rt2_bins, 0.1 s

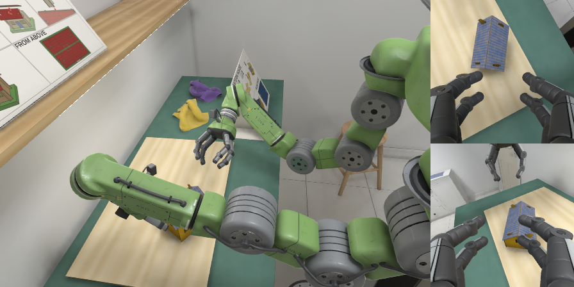R 530 -125 213, 20 88 -43, 94 -30 -16, 48, tips 18 -32 147, 18 32 147, -18 32 147, -18 -32 146. L 620 92 204, -19 -40 -90, -91 43 0, 59, tips 18 38 147, 18 -37 147, -18 -38 147, -18 37 147. Base. Camera 330 525 816, 21 -76 -62, -97 -22 -5

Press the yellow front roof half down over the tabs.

1 128 128 128 128 128 128 157 128 128 128 128 128 128 128 128 128 128 128 128 128 128 128 128 128 128 135 128 128 128 128 128 128 128 128 128 128 128 128 128 128 128
